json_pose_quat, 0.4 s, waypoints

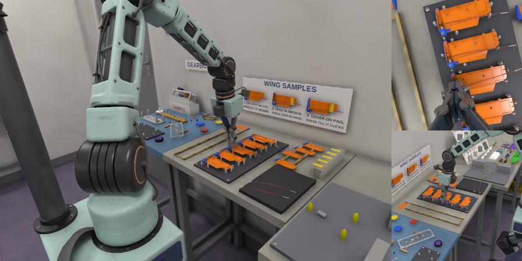R 506 120 32, 17 1 -99, 1 -100 -1, 0. Base. Camera -116 -423 423, 59 71 -38, 75 -66 -7
{"arm": {"position": [0.506, 0.120, 0.032], "rotation": [0.006, -0.997, -0.003, -0.083], "gripper": 0.000}, "base": [0.000, 0.000, 0.000]}

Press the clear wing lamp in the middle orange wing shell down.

{"arm": {"position": [0.503, 0.114, 0.012], "rotation": [0.000, -0.997, -0.002, -0.079]}}
